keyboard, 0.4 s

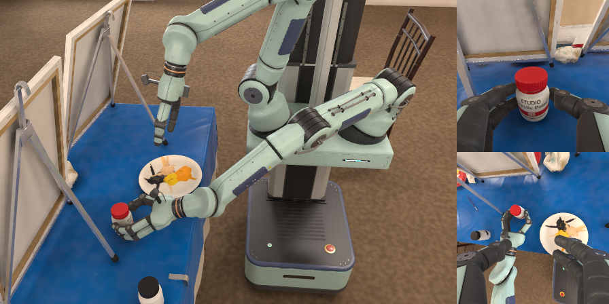R -193 688 890, -25 94 -24, 6 26 96, 80, tips 0 -52 177, 15 51 178, -15 51 178. L -320 921 756, -94 34 7, 7 0 100, 52, tips 0 38 176, 15 -36 178, -15 -37 178. Camera 969, 0 65 76, 100 0 0

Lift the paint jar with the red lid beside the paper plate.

L> d13 r34 w12 e2 x15
